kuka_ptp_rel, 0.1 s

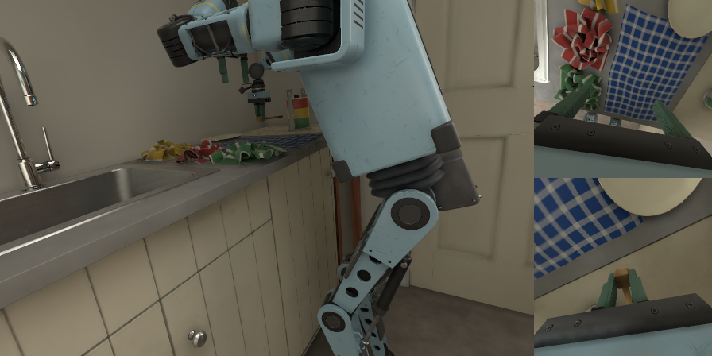R joints -37 136 35 88 115 -61 -46, 544 -372 990, 6 -2 -100, 96 -29 6, 21. L joints 112 -1 -65 83 90 -115 85, 429 -56 1149, 0 0 -100, 0 -100 0, 110. Torso joints 463. Base. Camera -163 771 1064, 51 -82 -26, -86 -50 -12

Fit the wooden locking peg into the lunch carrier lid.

R: PTP_REL {A1 0.73, A2 -0.24, A3 2.16, A4 2.01, A5 -2.30, A6 -0.90, A7 2.76}
R: GRIP(11.7)
L: PTP_REL {A1 0.00, A2 -0.08, A3 -0.03, A4 -0.09, A5 -0.03, A6 0.01, A7 -0.01}
